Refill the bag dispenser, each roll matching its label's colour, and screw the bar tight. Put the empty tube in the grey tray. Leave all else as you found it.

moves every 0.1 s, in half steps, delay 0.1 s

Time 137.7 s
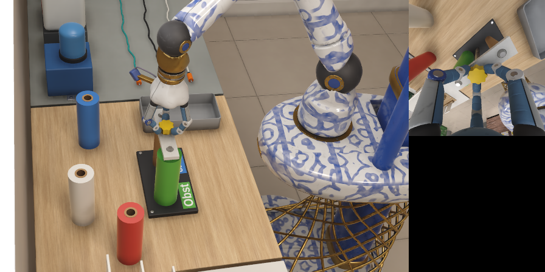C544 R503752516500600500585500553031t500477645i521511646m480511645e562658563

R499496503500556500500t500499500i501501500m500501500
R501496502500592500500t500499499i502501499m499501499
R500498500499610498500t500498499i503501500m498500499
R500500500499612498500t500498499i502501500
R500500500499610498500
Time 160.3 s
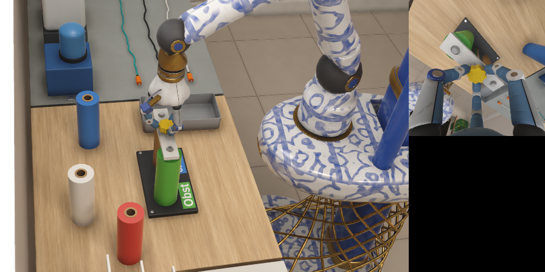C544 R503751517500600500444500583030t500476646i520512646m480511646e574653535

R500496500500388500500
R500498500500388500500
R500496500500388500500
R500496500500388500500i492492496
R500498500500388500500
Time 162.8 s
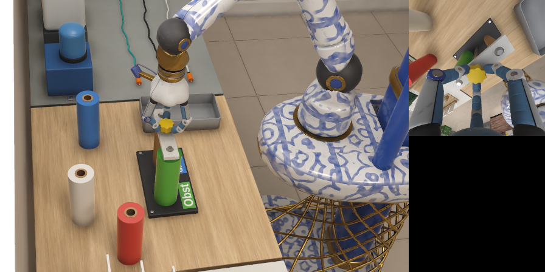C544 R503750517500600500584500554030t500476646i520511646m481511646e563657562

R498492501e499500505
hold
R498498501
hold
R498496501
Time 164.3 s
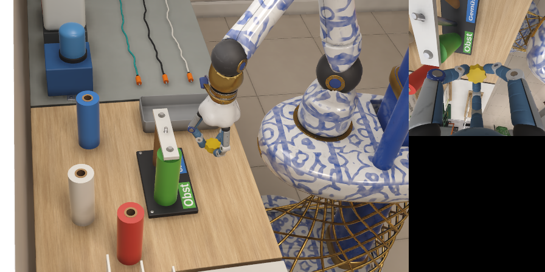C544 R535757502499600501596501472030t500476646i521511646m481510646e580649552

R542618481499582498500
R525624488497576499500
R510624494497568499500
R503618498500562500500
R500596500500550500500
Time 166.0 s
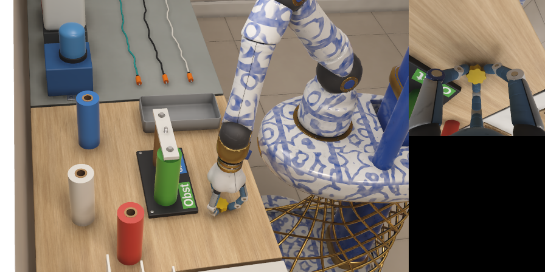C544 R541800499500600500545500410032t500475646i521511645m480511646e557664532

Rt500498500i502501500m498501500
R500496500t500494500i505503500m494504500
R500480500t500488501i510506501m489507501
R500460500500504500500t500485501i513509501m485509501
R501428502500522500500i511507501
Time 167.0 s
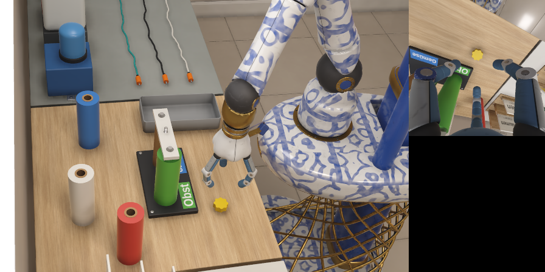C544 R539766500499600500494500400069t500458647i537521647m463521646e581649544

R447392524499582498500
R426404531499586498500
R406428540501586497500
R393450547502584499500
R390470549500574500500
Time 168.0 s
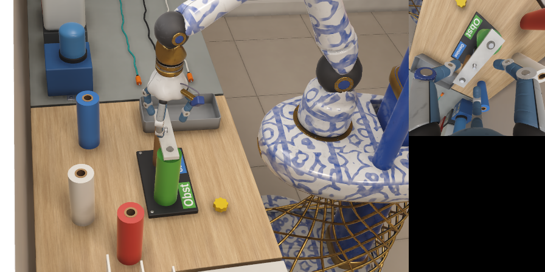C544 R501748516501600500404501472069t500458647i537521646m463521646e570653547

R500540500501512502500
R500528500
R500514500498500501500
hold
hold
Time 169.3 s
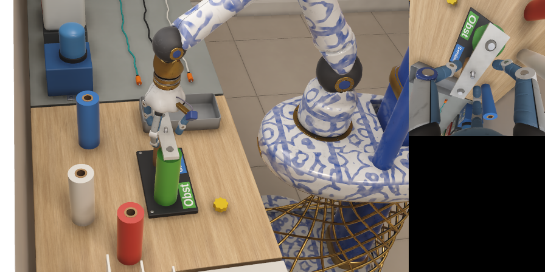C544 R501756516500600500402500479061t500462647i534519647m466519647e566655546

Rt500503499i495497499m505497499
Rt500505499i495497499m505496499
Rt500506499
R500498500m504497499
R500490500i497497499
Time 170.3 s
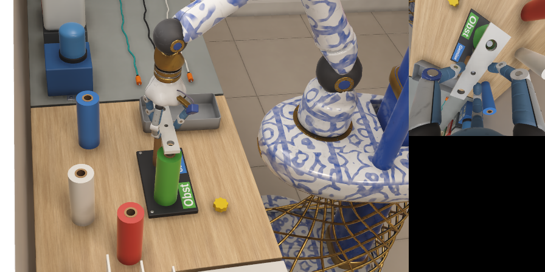C544 R501749516500600500402500479047t500468647i526516646m474516646e569654547

R523474512
R547484526m501496499
R574502541
R591524550
R591550550
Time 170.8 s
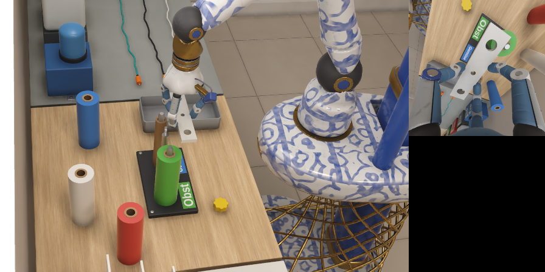C544 R515748524499600499402499479047t500468647i526516646m474516646e583648549

R583572545
R561592534
R544606525
R528616516
R517618509i499496500m501497500
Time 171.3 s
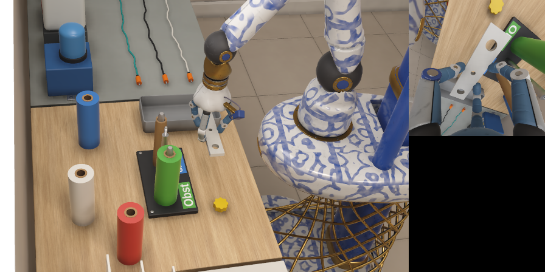C544 R530770532500600499402500479047t500467647i526516646m474516646e585647550

R506616503
R502606499
R499584498
R500560500
R500538500
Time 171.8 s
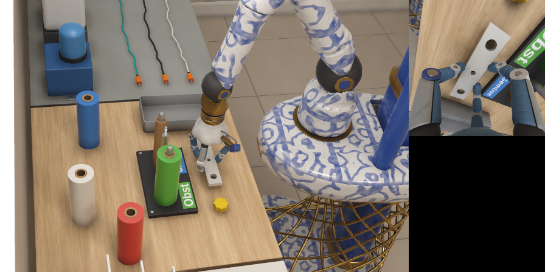C544 R532798533500600500402500479047t500467647i526516647m473516646e559660545

R500522500
hold
R500506500i497498499m503498499
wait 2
Rt500502500i499499500m501499500
R499506498t500499500i500499500m500499500
Ri501500500m499500500
R499504498t500498500i502501500m498501500
R499500498t500497500i503502500m497502500
R500492500t500496500i504502500m496502500
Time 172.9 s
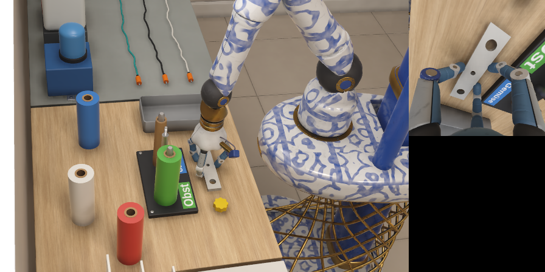C544 R532800533500600500402500479048t500467646i527516646m473516646e557661544

R500472500t500491500i510505500m491504500
R498450501495500503500t500494500i508504500
R489446504481496511500i505502500
R480452509466492517500m498501500
R476464514460490523500
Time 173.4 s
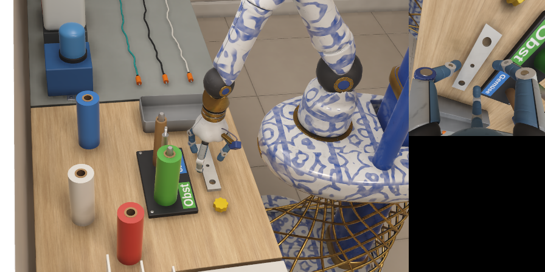C544 R531792532497600494402496478066t500459646i535521646m465520646e564656551

R474474515459488526500m500500501e523516648
R473480513458488527500e523540669
R469480513451488531500e535574701
R465476515446490535500e554616723
R464474518447490540500
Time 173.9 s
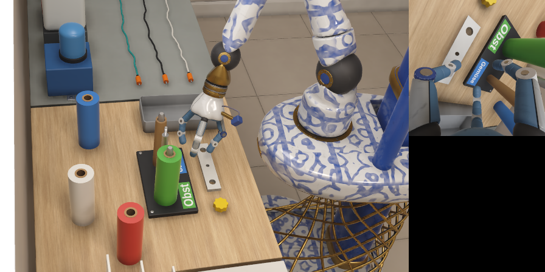C544 R523785534476585453411462477066t500459646i536520646m464521647e574669602

R462476517444490543500
R462478517444492543500
R463482516447494544500
R464486514447494544500
R468490512450496542500
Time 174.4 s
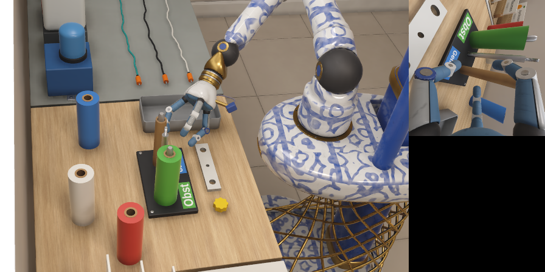C544 R513778536459545421431428495066t500459646i536520646m464521647e593711634

R470496508455498537500
R472500500464500530500
R473500481478500517500
R476500466491500508500
R480500465
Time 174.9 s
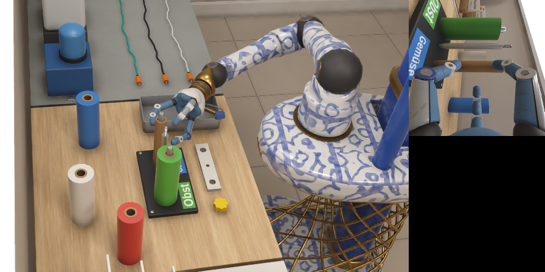C544 R505775536454501411455414522066t500459646i536520646m464521647e603758632

R488500475
hold
hold
R500500500
hold
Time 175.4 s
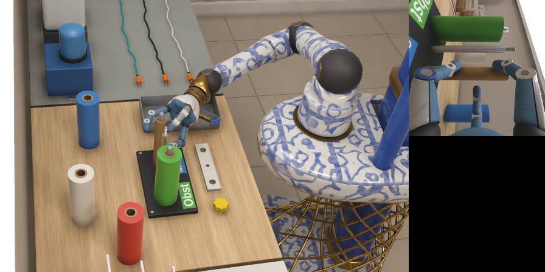C544 R502775531454500411456413523066t500459646i536520646m464521647e598761631

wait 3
R500500493t500503501i498499501m503498500
R504500486t500508501i493496501m508495500
R503500489t500511500i490494500m511494500
Rt500512500i489494500m510494500
Rt500504499i495497499m505497499
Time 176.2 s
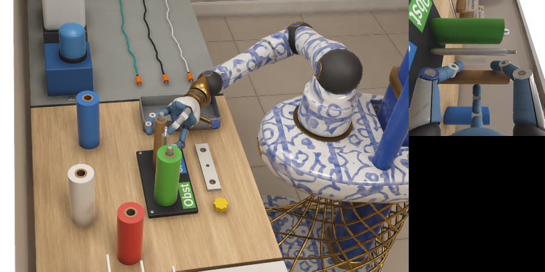C544 R503775529453500411456413523050t500467647i529517647m472516647e598761631

R500498500t500502500i498499500m502499500
Rt500501499i498499499m502499499
Rt500505499i495497498m505497498
hold
R500498500
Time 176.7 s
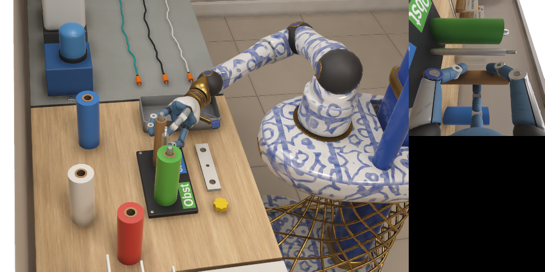C544 R503775529453500411456413523039t500472646i524514646m476514646e598761631

R500486500
R500468500
R500440500i497499500
R499416498
R501394497498500501500m505498499
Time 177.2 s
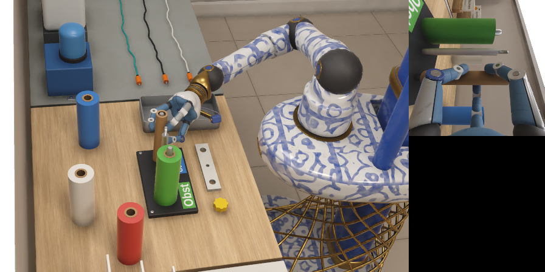C544 R503766529453501411455413523036t500474646i522512645m476513646e596753633

R502382499t500502499
R500378500
R500378500
R500386500t500502500
R501400502498500501500
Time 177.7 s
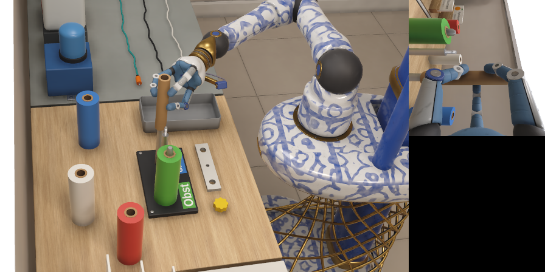C544 R502739529453501412455413523035t500474646i522511646m477513646e594735636

R502428508501500495500
R504460519506500487500m505497498
R506516538514502476500i497500499
R506564552522504462500
R508590562531506450500
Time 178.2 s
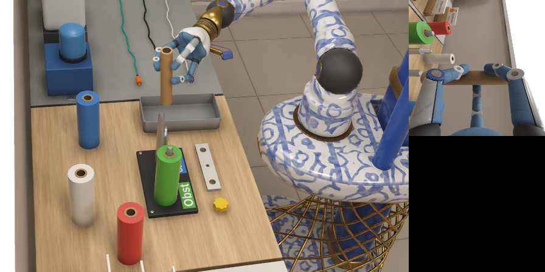C544 R503726533454511412447417518035t500474646i522511646m477513646e598714636

R507594565537510444500
R507590565541514442500
R505582562541518442500
R506576559542522444500
R505570557545526446500
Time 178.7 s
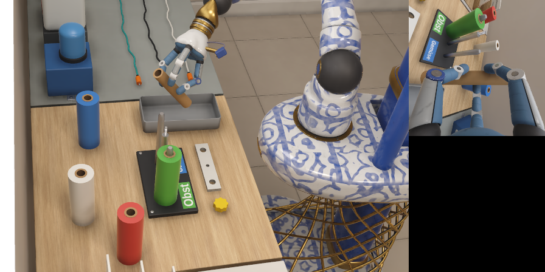C544 R506753552464562431412453504035t500474646i522511646m477513646e596674616

R505566553547528450500
R504562551548530452500
R504558551549532456500
R503554549551534460500i497501499
R503548545549532465500
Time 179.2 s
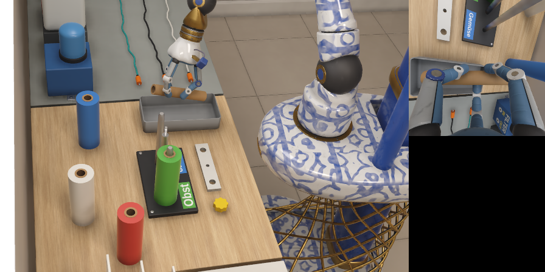C544 R508769566483593466402488516035t500474646i522511646m477513646e581659593

R501544538544528472500
R502538524531520482500
R500532512518510492500i498499499
R500520504510504497500
hold
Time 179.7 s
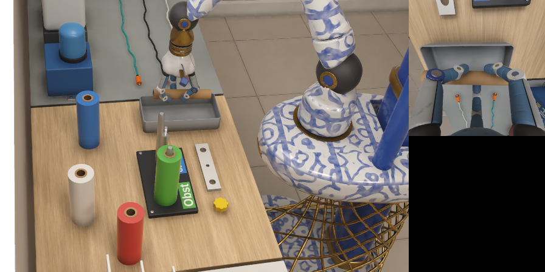C544 R509780576499600498406500535035t500474646i521512645m477513646e566659579

R502500499i497500500m505498499
hold
Ri497501500
hold
Ri498501499m504497498
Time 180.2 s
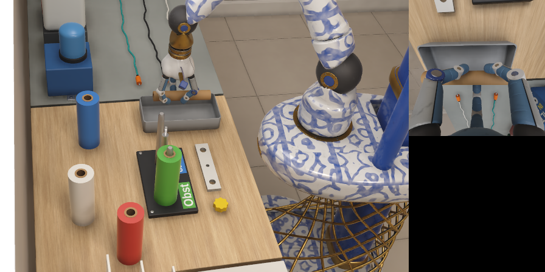C544 R509781576500600500406500535035t500475646i522511646m477514647e566660578

R500500500t500501500m503498499
Rt500500499i499501500
hold
R500502500t500501499i498500499m505497498
R501516497501498497500t500502500i496499499
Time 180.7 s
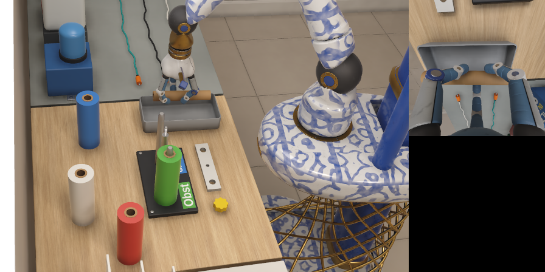C544 R509781576500600500406500535036t500474646i522512646m476513647e566660578

R501534497
R499550498501498497500
R499560498
R499558498i497500499
R500548500500500500500
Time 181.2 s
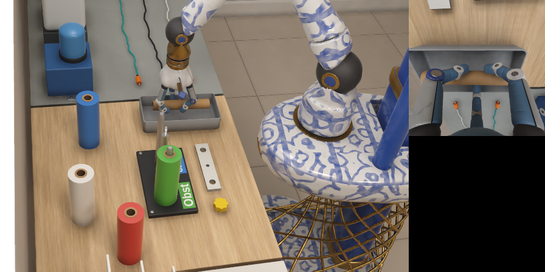C544 R509791576502600500406502534035t500474646i521511646m476513646e559665579

R500532500i498500499
R500520500i498500500
R500510500
Rt500502499
hold
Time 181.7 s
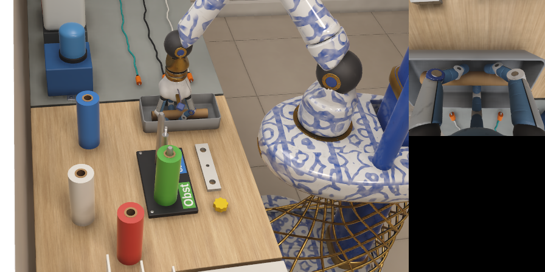C544 R509799575502600500406502534034t500475646i521511646m477513646e554669580

Rm504498499
Rt500501500m503498499
R500498500t500501500i499500500m501499500
R500496500t500499500i501500500m499500500
R500486500t500498500i501501500m499501500
R500474500t500497500i502501500m499501500
R502454499t500497500i503502500m498501500
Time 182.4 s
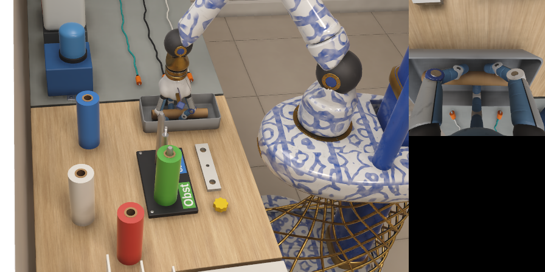C544 R509797575502600501406502533037t500474646i522511646m475514647e554669580

R500440500t500496500i504502500m497502500e538470501
R501434502i504503500m498501500
R501438502t500497501i504503501
R502462499m499501500
R499486498i502502501
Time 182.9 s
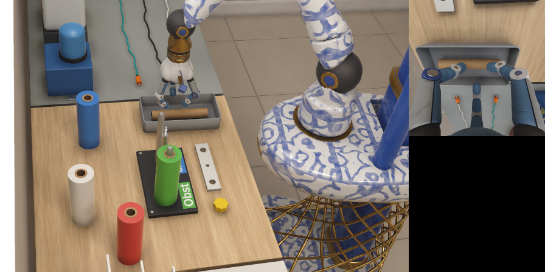C544 R509782575502600501406501534047t500468647i527515646m473516647e564660578

Rt500499500
R500500500
R501496502t500498500i502502500m498501500
R500482500t500492500i506504500m494504500
R496460498t500487500i511507500m489506500
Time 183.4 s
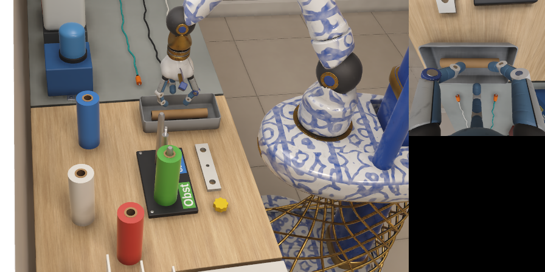C544 R509781576502600500406502534050t500467647i529516647m471517647e564660578

R484428493t500483500i515509500m486508500
R469404486500498500500t500482500i516510500m484509500
R444402474t500483500i516509500m484509500
R422414464498498501500
R401438455i506503499
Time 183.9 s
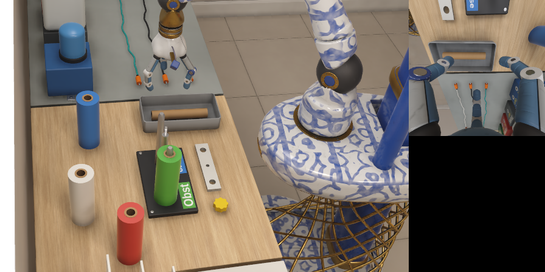C544 R497758570501600500405501533101t500441647i551529647m450529647e568657573

R392460451
R385478448e414560494
R381490446499498503500
R383502449
R389508451
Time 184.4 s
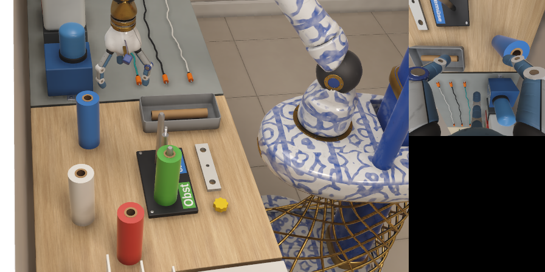C544 R471752559501600500405501531106t500439647i553530646m447530647e551668571

R407516459
R434524469
R463524484
R485520495
R497510499
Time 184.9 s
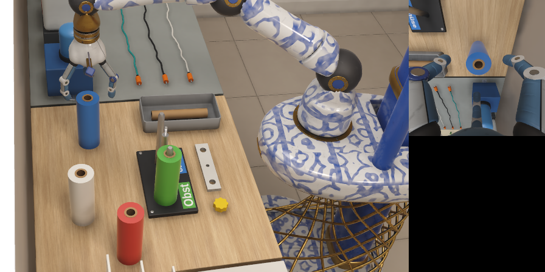C544 R453757550501600500405501531106t500439647i553530646m447530647e533689562

hold
hold
hold
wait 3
R499512498t500507500i495497500m504498500
R498526497t500513500i490494500m509495500
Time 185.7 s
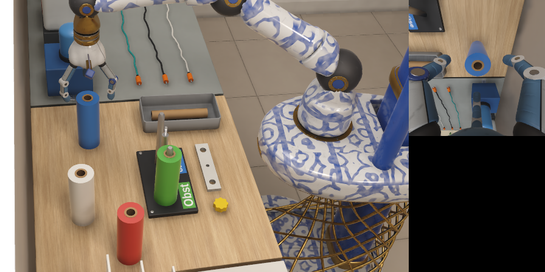C544 R453757550500600500405500531106t500439647i553530646m447530647e533688562

R499538494t500513500i489494500m510494500
R500542496t500508500i489494500m510494500
R500538496i489494500m510494500
R501530497t500502500i490494500m510494500
R501516497t500506500i490494500m511494500
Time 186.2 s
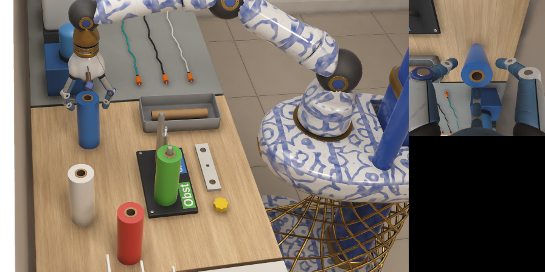C544 R453766549500600500405500531077t500452647i539523646m459523647e532691562

Rt500511500i490494500m511494500
Rt500512500i490494500m511494500
Rt500513500m511494500
Rt500513500i502501500m500500499
Rt500504499i494497498m506497498
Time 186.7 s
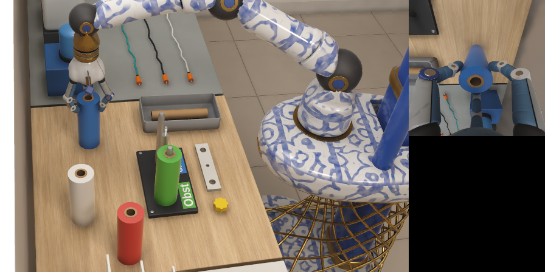C544 R453768549500600500405500531053t500464647i529516647m471516648e532691562

Rt500509496i484491494m514491494
R498498501t500513494i476486489m524485489
R500484500t500515494i476486490m524485489
R500466500t500516494i477488490m524487489
R502438499m524488490
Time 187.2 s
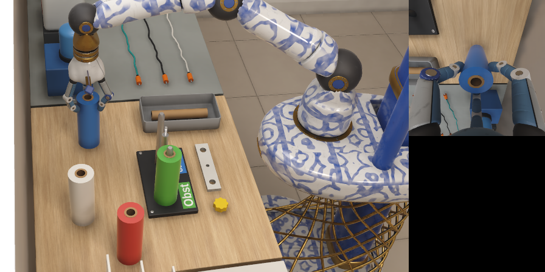C544 R452767549500600500405500531050t500466647i528515646m471516647e532691562

R505412497
R512392493
R522386490500498500500
R532384484e527460494
R542390476
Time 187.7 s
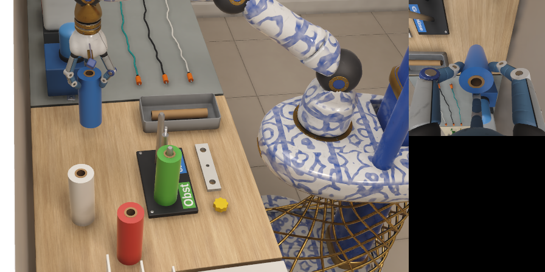C544 R455742547500600500405500530050t500466646i528516646m471516647e537682560

R556400468
R569412460i477489491m524488490
R583428452
R592446447
R589466449
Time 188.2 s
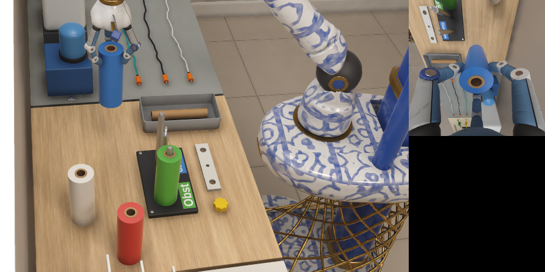C544 R470720539499600500405499531050t500466646i528516646m471516647e549668558

R576480456
R556492468
R535496480
R517500490
hold
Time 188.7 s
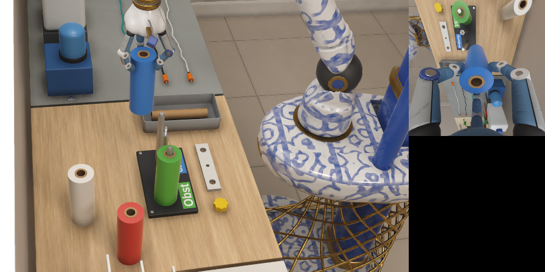C544 R488715529499600500405499531050t500466646i528516647m471516647e564656556

Rt500515495i476490490m524489490
R498498501
hold
hold
hold
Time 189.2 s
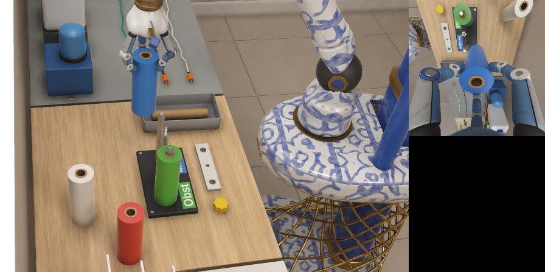C544 R488716528500600500405500531050t500466646i528516646m471517647e565656556

R513498502
R526498506
R544498509
R553500509499500503500
R543506507
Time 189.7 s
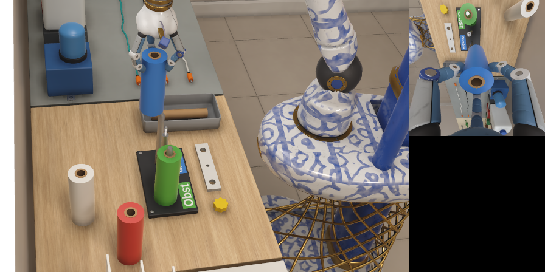C544 R496716530499600500405499531050t500466646i528516646m471517647e574651556

R528512505
R511522503
R503528501
R500534500
R500544500
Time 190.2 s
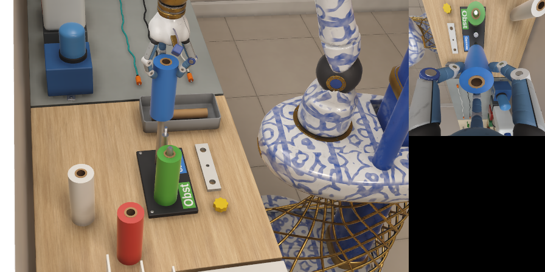C544 R500721531499600500405499531050t500466646i528516646m471517647e578650556

R500568500i476490490m525490490
R500590500e477508513
R499606498
R498608501
R500602500
